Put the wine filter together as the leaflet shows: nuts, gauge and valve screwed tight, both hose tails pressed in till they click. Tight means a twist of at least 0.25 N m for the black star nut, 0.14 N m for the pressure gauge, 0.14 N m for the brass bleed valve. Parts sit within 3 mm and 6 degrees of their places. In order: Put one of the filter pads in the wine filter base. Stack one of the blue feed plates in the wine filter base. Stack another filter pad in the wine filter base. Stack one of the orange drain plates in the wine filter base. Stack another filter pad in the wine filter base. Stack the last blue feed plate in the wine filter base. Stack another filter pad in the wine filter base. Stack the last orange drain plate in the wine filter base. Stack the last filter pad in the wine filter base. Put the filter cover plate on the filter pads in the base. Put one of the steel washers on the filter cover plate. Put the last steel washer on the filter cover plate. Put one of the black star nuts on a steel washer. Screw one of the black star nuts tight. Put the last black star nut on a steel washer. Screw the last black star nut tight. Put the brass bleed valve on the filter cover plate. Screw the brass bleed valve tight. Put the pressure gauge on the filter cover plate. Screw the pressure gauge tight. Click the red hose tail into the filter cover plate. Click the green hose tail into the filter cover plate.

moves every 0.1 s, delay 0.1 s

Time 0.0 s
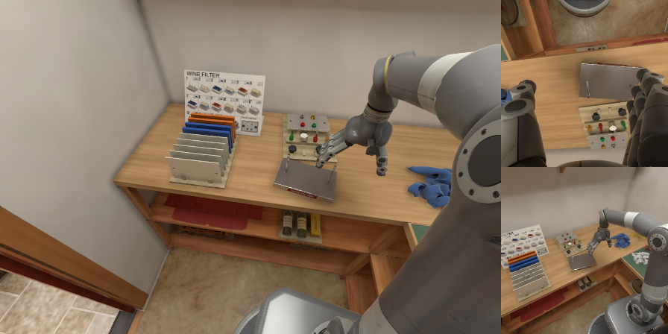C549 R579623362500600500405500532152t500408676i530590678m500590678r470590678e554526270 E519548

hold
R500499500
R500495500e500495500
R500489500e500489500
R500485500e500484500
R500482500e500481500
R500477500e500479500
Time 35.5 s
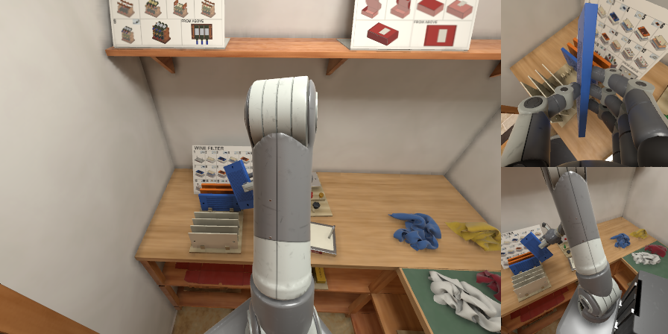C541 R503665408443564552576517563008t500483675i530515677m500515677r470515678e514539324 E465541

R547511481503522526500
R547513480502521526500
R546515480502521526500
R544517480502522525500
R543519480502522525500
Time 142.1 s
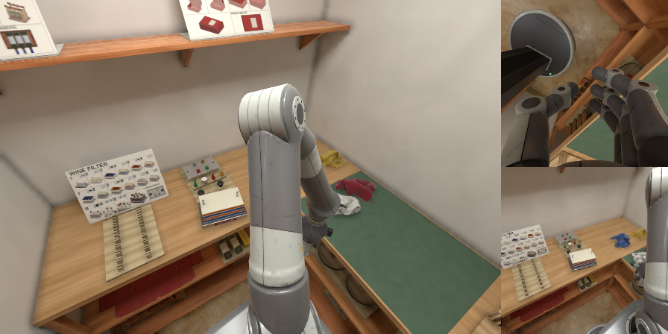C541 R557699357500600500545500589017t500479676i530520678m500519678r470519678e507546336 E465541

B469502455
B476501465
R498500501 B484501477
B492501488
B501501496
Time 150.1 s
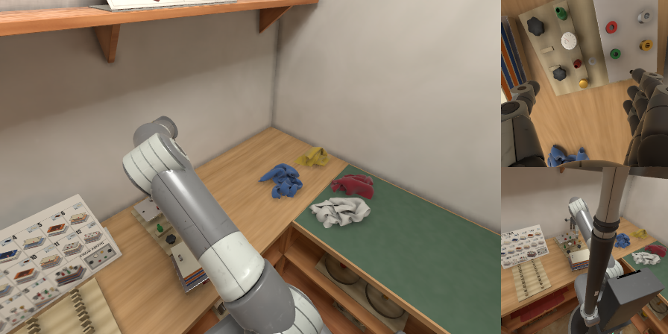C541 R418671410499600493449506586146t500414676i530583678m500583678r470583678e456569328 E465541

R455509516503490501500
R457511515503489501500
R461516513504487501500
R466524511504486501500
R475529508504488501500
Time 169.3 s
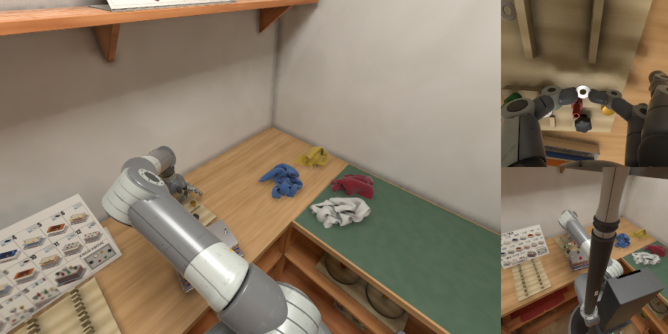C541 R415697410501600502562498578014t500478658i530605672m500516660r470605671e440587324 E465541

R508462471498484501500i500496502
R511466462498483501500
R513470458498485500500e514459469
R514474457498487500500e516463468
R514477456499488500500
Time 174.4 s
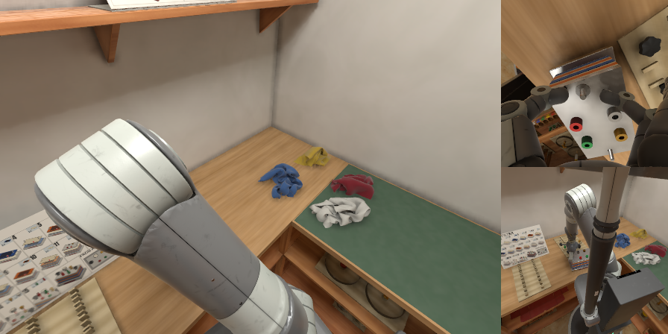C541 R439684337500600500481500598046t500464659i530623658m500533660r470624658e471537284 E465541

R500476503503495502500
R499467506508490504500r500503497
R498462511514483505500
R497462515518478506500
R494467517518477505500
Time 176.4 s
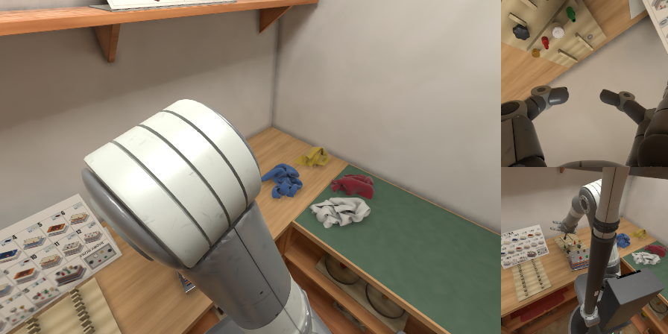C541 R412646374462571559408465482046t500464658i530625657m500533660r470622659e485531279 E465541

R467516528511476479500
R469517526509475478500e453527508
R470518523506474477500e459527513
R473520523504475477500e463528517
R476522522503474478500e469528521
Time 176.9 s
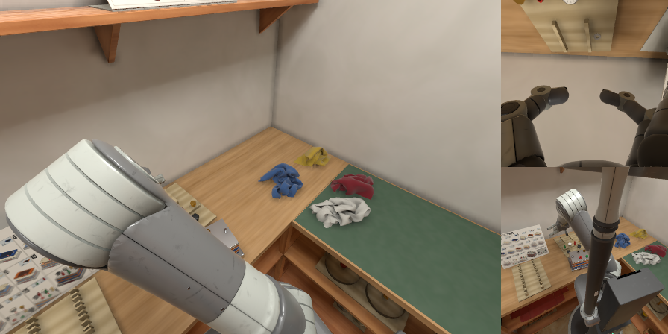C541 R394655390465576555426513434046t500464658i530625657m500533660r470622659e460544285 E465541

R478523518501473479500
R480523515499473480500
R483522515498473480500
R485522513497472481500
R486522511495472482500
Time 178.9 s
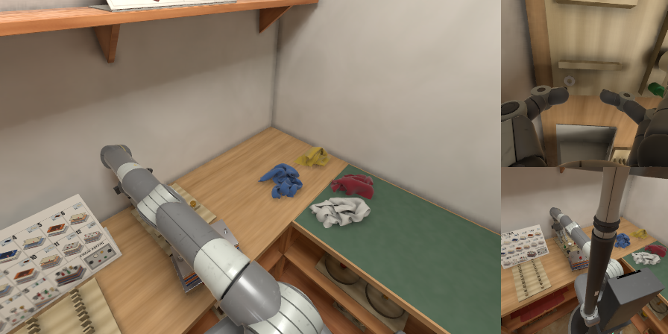C541 R375695406502600499575497434046t500464658i530625657m500533660r470622659e442614338 E465541

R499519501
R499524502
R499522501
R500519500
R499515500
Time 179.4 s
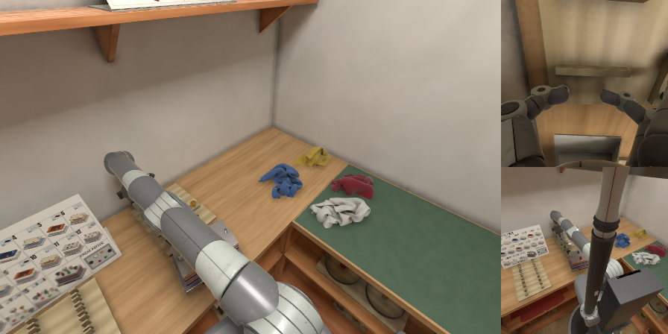C541 R374704406503600498575497434046t500464658i530625657m500533660r470622659e443624339 E465541

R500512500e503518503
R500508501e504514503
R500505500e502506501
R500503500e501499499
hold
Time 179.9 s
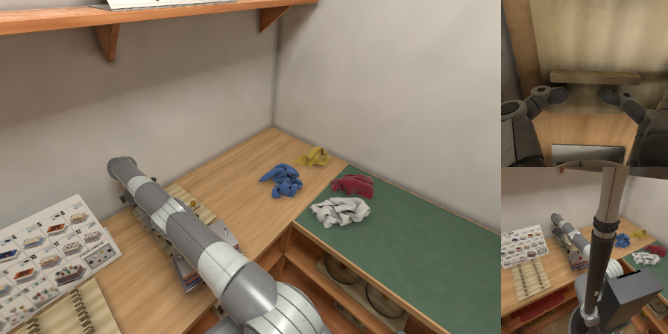C541 R374710406502600499575497434046t500464658i530625657m500533660r470622659e445631340 E465541

hold
hold
R500491500
R500480500
R500466500
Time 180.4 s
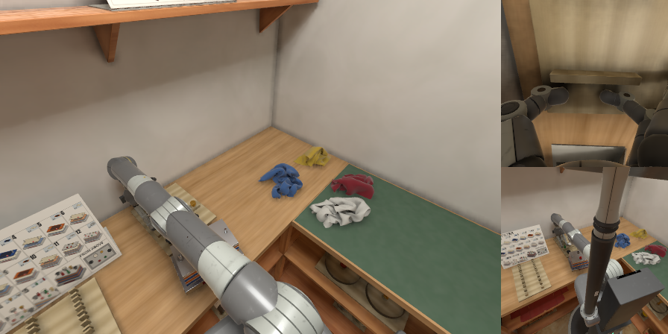C541 R374709406502600499575497434045t500465658i530625657m500533660r470622659e445629340 E465541

R501460499
R501472499
R501491499
hold
hold
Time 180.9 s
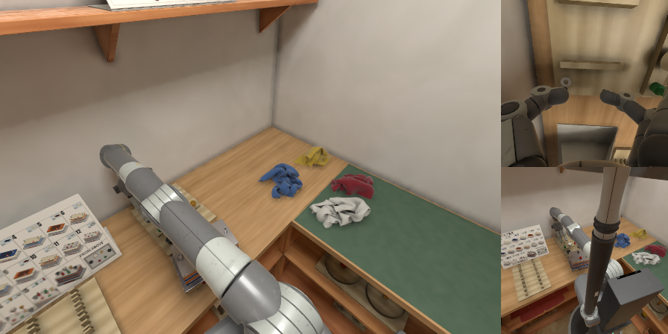C541 R374694406502600499575498434045t500465658i530625657m500533660r470622659e443615339 E465541

hold
hold
R498501498500505500500
R495502495500511500500
R494502493500512500500
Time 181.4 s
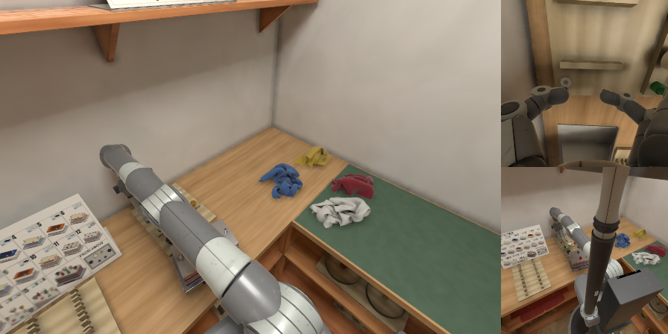C541 R374695406502600499573497432045t500465658i530625657m500533660r470622659e443616339 E465541

R495503494500512500500
R495502495500512500500
R495502495500511500500
R495503495500510500500
R496504495500508500500
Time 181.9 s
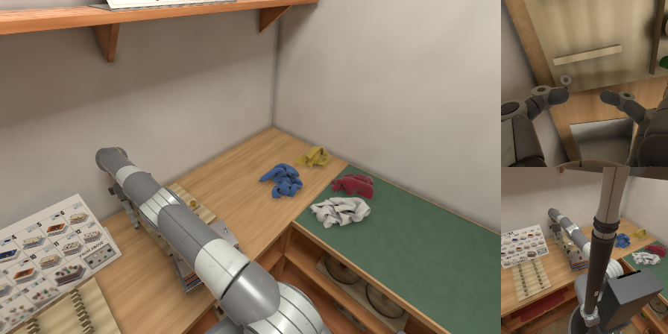C541 R371696403502600498555498417045t500465658i530625657m500533660r470622659e442618338 E465541

R497504496500506500500
R498505498500505500500
R499506499
R500506500500501501500
R500505500
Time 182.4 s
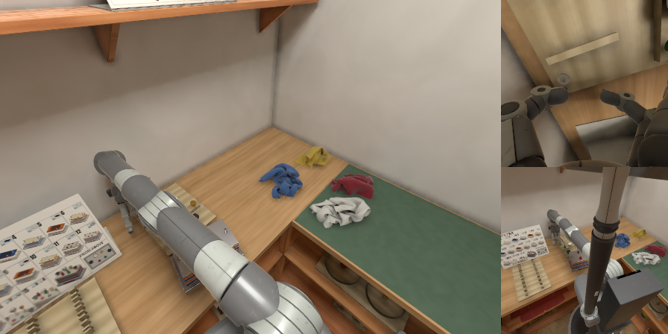C541 R369699401502600498546497411045t500465658i530625657m500533660r470622659e441620337 E465541

R500505500500500500500
R500507500
R500507500
R501506500
R501506500
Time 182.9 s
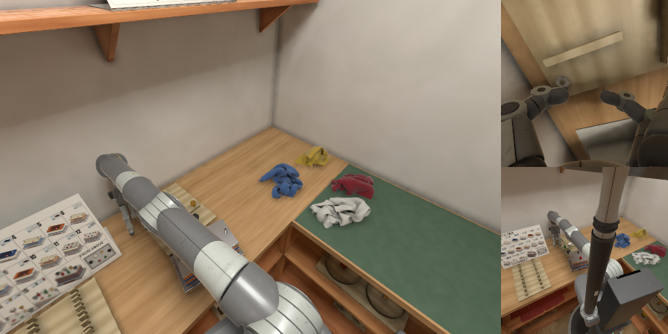C541 R369702401501600498545498411045t500465658i530625657m500533660r470622659e441621337 E465541

hold
R500501500
hold
hold
R500497500t500497503m500505505
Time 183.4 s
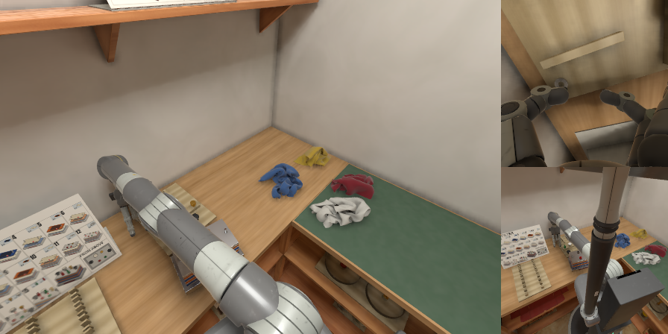C541 R369704401501600498545498411045t500465658i530625657m500533660r470622659e441622337 E465541

R500494500t500493512m500513518
R500494500t500481517m500516515
Rt500475514m500521510
Rm500515503
hold
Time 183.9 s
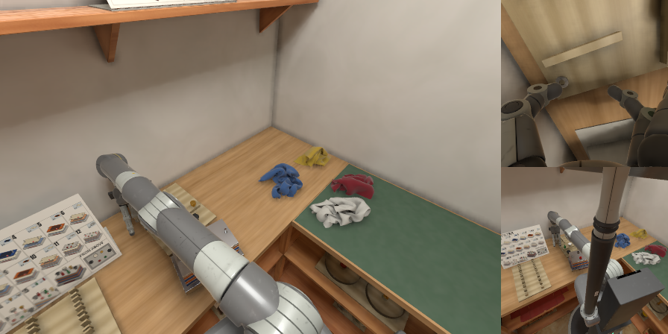C541 R369702401501600498545498411073t500452672i530625657m500549676r470622659e441620337 E465541

hold
hold
hold
hold
hold
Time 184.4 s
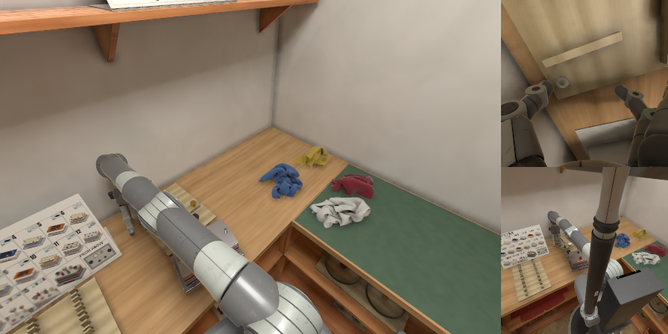C541 R369702401501600498545498411101t500437676i530625657m500561678r470622659e441620337 E465541

hold
R500501500
R500502500
R500502500
R500503500
R501503500
R501503501
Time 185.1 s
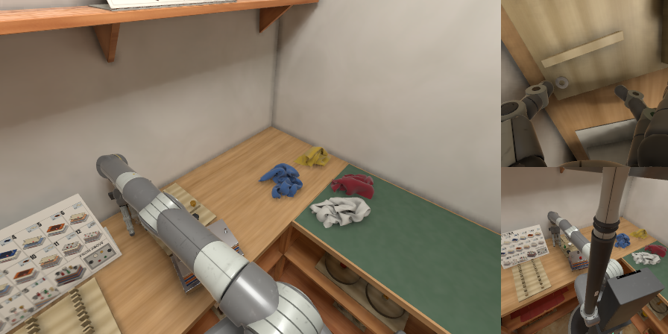C541 R369703401501600498545498411101t500437676i530625657m500561678r470622659e441622337 E465541

R500503500
R500504500
hold
R500500500
hold
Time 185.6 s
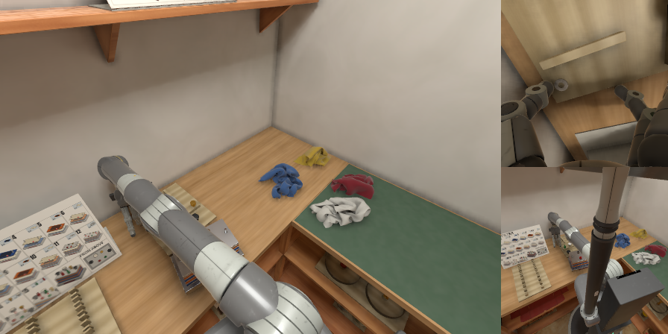C541 R369705401501600498545498411101t500437676i530625657m500561678r470622659e441623337 E465541

hold
R500501500
R500503500
R501502499
R502501497
R503500494499500500500
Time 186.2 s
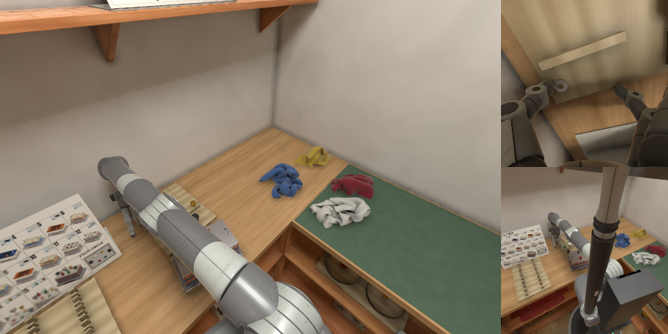C541 R369705401501600498545498411101t500437676i530625657m500561678r470622659e441622337 E465541

R504500492
R504500491
R505500491e494479488
R505500491
R505500491
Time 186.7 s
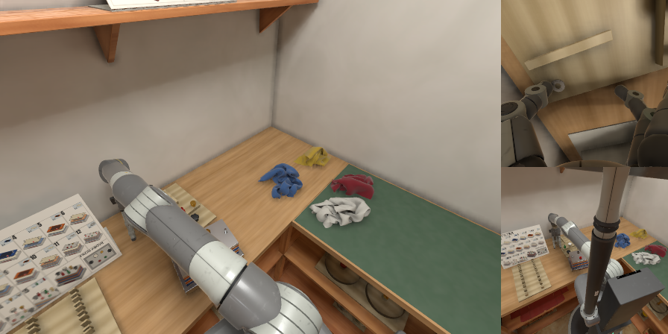C541 R371706396501600498545497411102t500436676i530625657m500561678r470622659e438610332 E465541

R505500491
R504500492
R503500494
R502500496
R501500498
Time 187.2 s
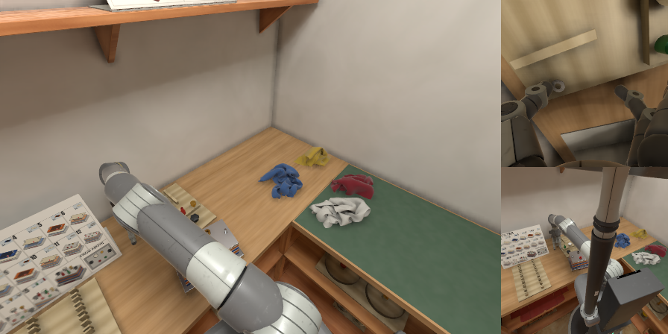C541 R373706392501600498545497411102t500436676i530625657m500561678r470622659e437602328 E465541

R501500499
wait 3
Rt500501500
hold
hold
R500501500
hold
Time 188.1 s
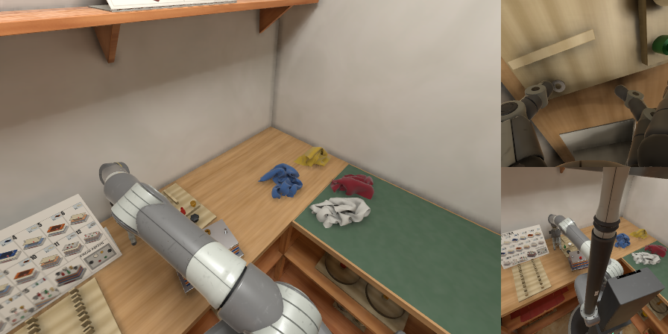C541 R373706392501600498545497411101t500437676i530625657m500561678r470622659e437602327 E465541

hold
R499498502t500509500m500492500r500502498
R498495505t500512500m500489500
R498494506m500488500
R498495505t500507500m500488495r500503497
R497496506t500504500m500488489
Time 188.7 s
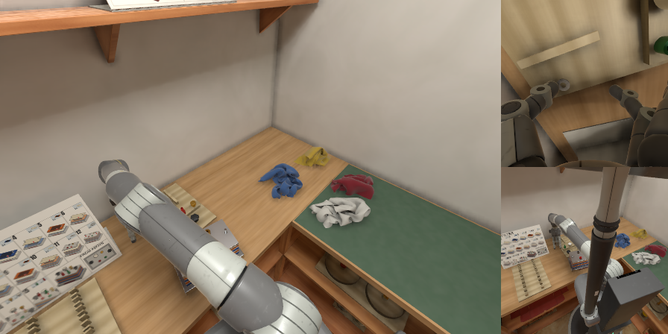C541 R373704394501600497545497411080t500447676i530625657m500550678r470621660e437603328 E465541

R497498506t500507495m500487483
R497498506t500511489m500489487
R497499505t500512485m500495493
R497499505t500512486m500497498
R497500505t500509491m500497499
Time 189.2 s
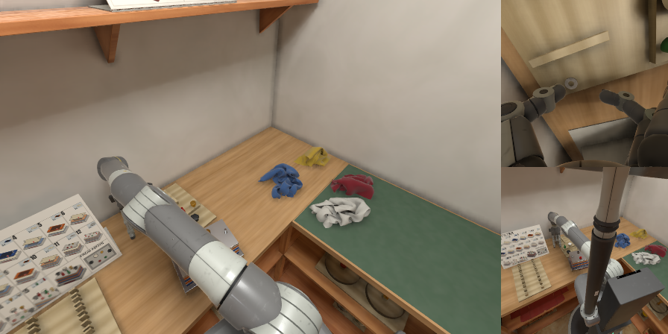C541 R371703397501600497545497411048t500461664i530625657m500533661r470621660e438609331 E465541

R498501504t500505497m500499499
R498500504t500496507i500497502m500496499r500502498
R499500504t500492506i500500499m500499500r500504496
R498500504t500499499i500501499r500504496
R498500503t500503496
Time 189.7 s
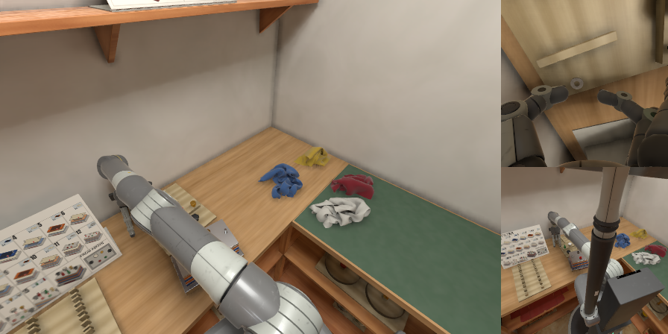C541 R370703399501600497545497411044t500462662i530623658m500529660r470620661e440615334 E465541

R499500503t500505496
R499500503
R499501502
R498501501t500502500
R499502501
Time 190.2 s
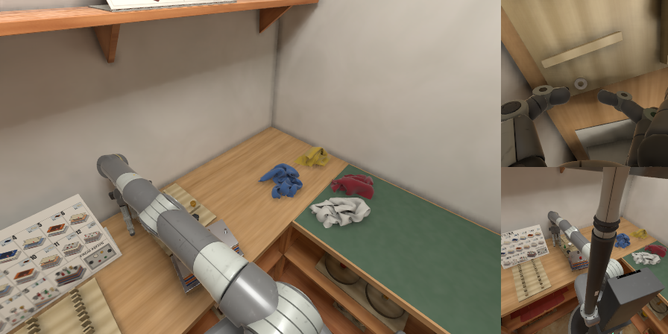C541 R369703401501600497545497411039t500467658i530625657m500530660r470620661e441622337 E465541

hold
R501502501
hold
hold
hold
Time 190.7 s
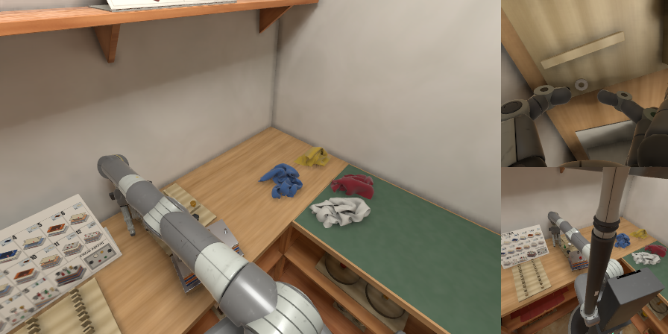C541 R369704401501600497545497411038t500468658i530625657m500530660r470620661e442627338 E465541

hold
R500508500
R501516501501500500500e502518502
R501516501e505524503
R500510500e507520503
Re504511501
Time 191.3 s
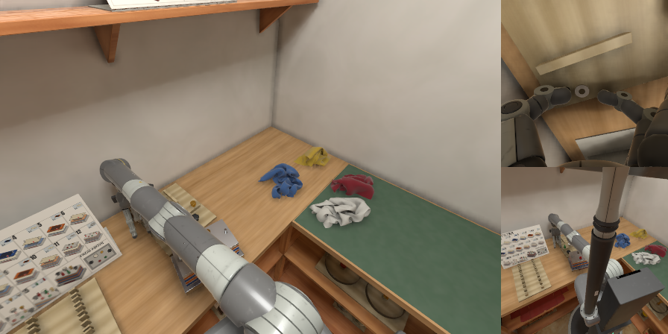C541 R369709401501600498545498411038t500468658i530625657m500530660r470620661e443633338 E465541

R500501499
hold
R501500500
hold
hold
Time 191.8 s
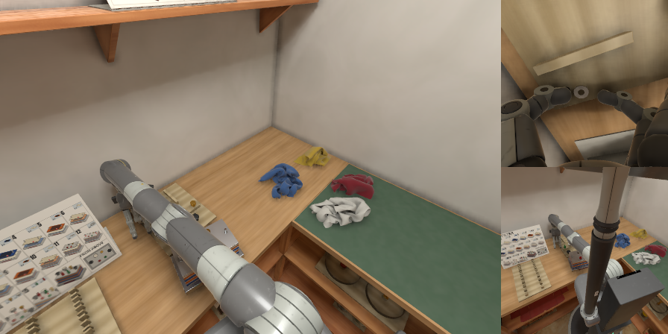C541 R369709401501600498545498411038t500468658i530625657m500530660r470620661e444636339 E465541

R501501498
R501502497
R501502498499501500500
hold
hold
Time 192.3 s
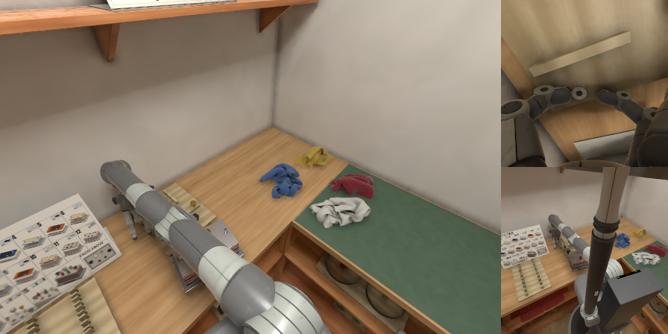C541 R370710400501600498545498411038t500468658i530625657m500530660r470620661e445639339 E465541

hold
Rt500504500m500496500
Rt500505500m500495500
hold
Rt500503500m500495501
Rt500503500m500495501
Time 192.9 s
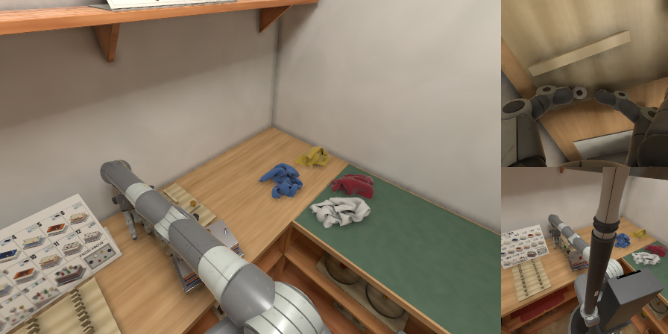C541 R370710400501600497545497411030t500472658i530625657m500525660r470620661e445639339 E465541

Rm500495500
Rt500504500m500494500
Rm500494500
Rt500504500m500495500
Rt500504499m500494499
